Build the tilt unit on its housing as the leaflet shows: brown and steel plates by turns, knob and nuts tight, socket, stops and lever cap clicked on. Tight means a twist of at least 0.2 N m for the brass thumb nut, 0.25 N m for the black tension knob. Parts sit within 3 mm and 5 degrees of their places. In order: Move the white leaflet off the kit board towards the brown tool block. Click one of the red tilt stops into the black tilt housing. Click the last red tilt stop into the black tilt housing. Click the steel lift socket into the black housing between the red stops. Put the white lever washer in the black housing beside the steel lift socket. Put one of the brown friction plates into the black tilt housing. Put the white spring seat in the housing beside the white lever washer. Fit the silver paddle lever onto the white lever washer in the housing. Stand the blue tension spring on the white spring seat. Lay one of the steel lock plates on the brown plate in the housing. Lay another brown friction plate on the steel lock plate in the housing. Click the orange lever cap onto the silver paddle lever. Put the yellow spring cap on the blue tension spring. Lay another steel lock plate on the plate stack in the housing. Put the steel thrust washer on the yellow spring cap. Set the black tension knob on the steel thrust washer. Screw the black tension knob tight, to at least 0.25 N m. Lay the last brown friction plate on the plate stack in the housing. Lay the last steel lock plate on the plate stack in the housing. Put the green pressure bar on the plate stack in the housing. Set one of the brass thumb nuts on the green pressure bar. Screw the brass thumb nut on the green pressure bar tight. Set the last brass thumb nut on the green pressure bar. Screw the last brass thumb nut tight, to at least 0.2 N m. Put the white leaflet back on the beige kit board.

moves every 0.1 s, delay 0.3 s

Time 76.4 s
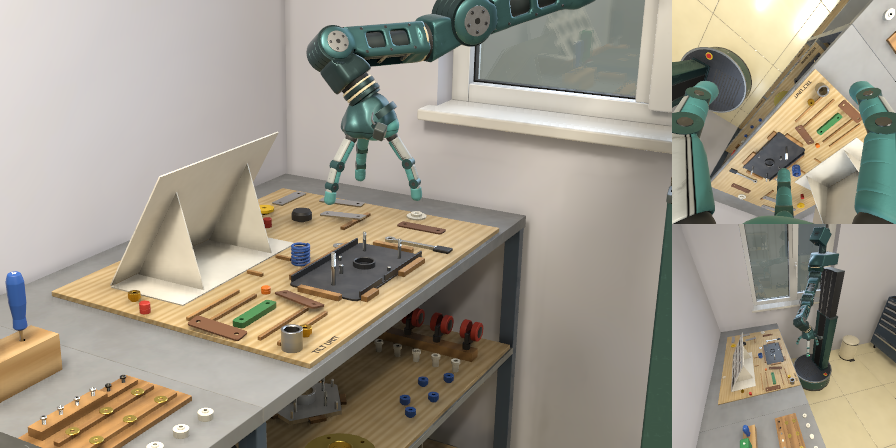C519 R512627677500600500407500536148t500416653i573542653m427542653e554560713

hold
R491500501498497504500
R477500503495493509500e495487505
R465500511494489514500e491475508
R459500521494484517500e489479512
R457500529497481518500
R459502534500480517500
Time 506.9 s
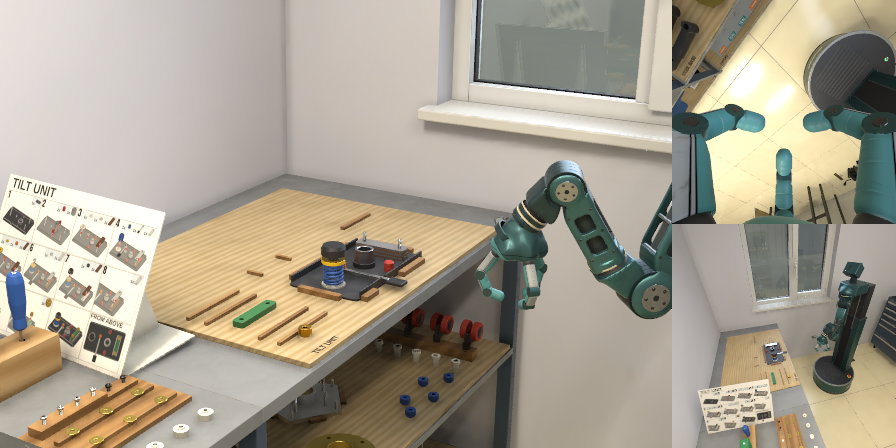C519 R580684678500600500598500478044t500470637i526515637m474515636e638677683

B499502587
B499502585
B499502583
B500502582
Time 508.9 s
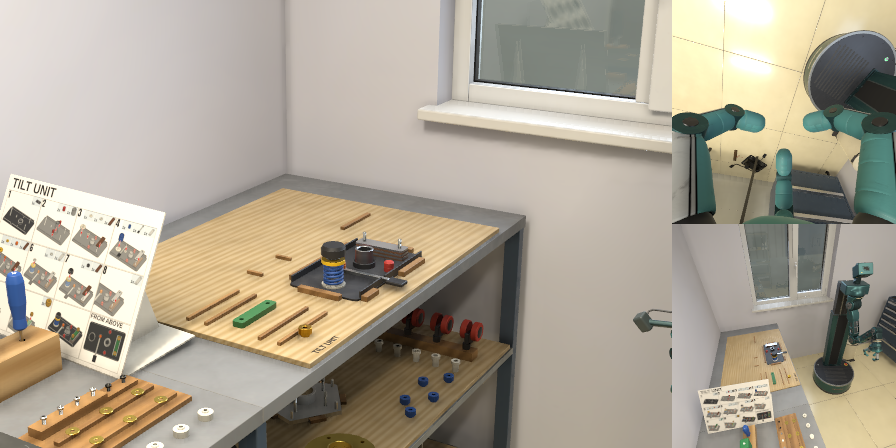C519 R636684590500600500569500572044t500470637i526515637m474515636e662677642

B499503520
B499503515
R499500500 B499503509
B499503505
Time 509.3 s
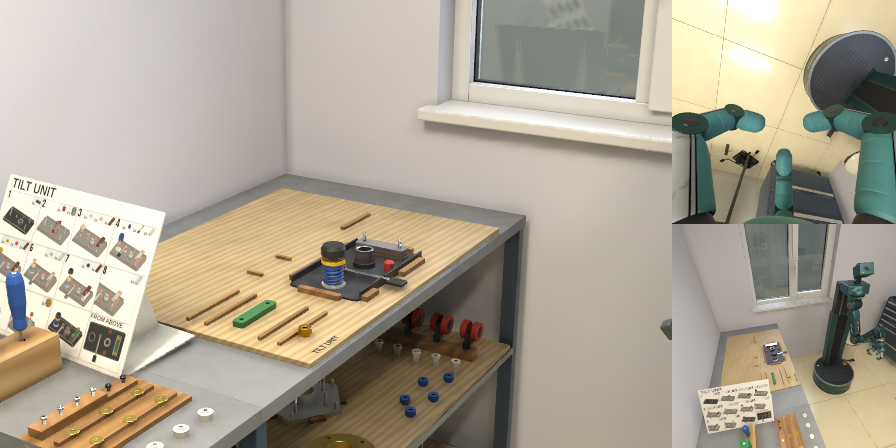C519 R642684587500600500564500577044t500470637i526515637m474515636e665677640

hold
hold
R498500501500501500500 B500500500
R486500506500505500500
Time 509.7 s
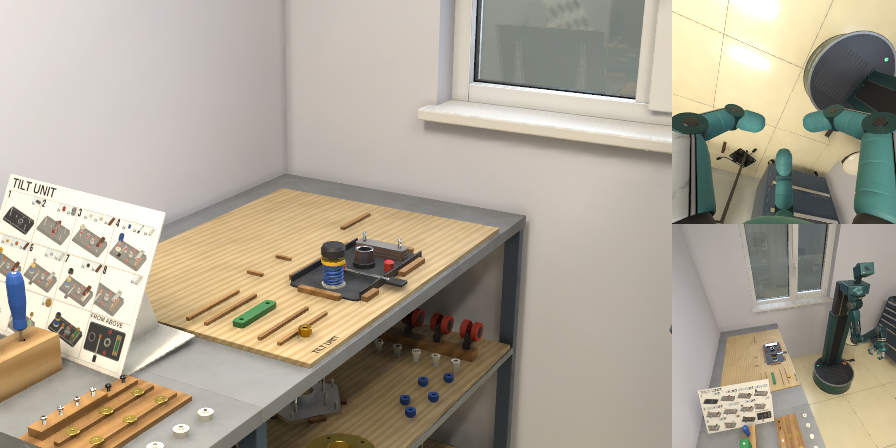C519 R643684586500600500563500577044t500470637i526515637m474515636e666677640

R471500512500511500500
R458500520500516500500
R452500525500518500500
R457500525500517500500
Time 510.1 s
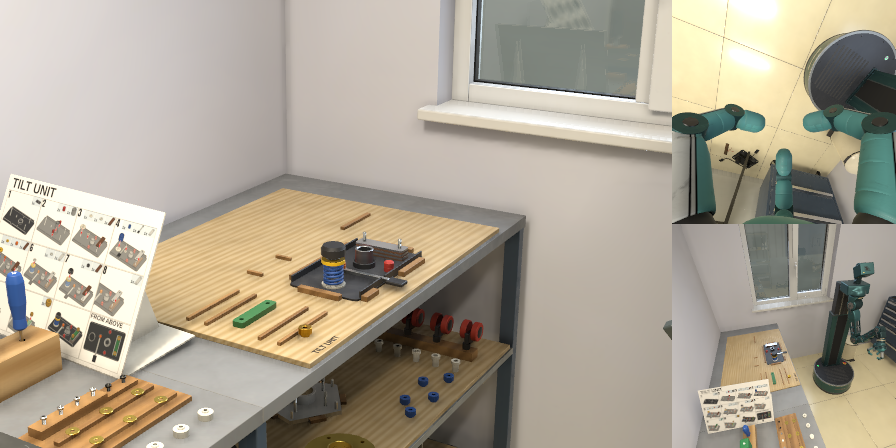C519 R638684589500600500569500572044t500470637i526515637m474515636e664677641

R466500522500514500500
R481500513500508501500
hold
R500500500
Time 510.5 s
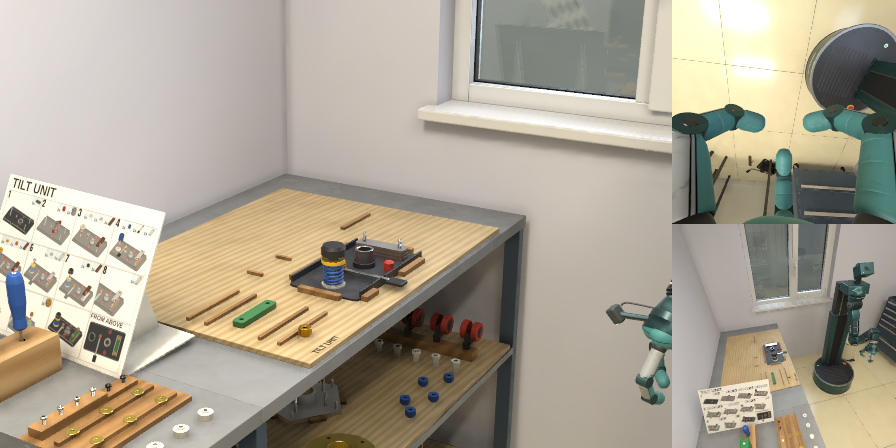C519 R619684600501600500585499553044t500470637i526515637m474515636e657677643

hold
hold
B502500496
B506500490
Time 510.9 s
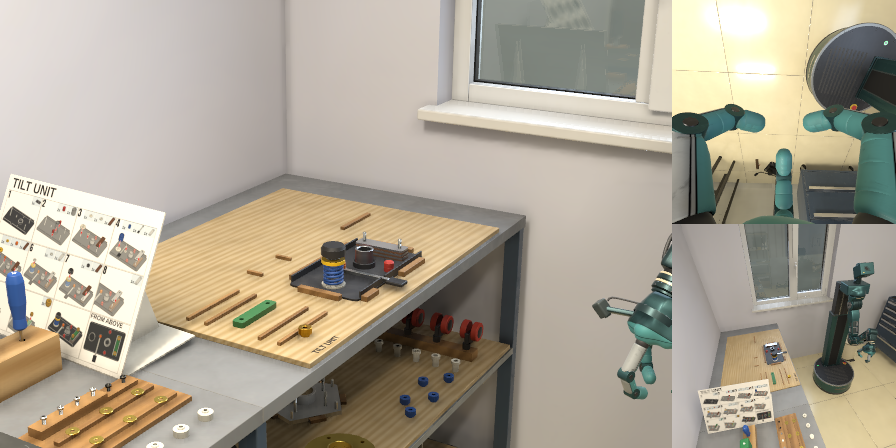C519 R618684600500600500585500552044t500470637i526515637m474515636e657677644

B511500481
B515500472
R498501500 B519499462
B523499455
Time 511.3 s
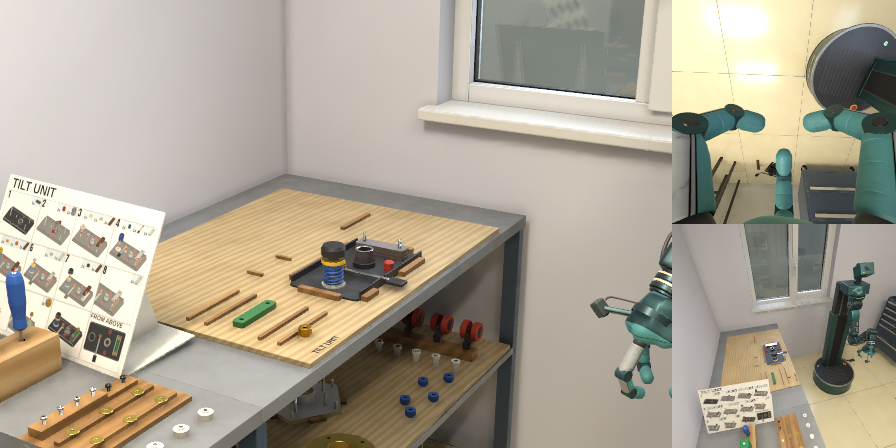C519 R616684600500600500586500550044t500470637i526515637m474515636e655677643

B527498448
B531498441
B534497435
B538497430
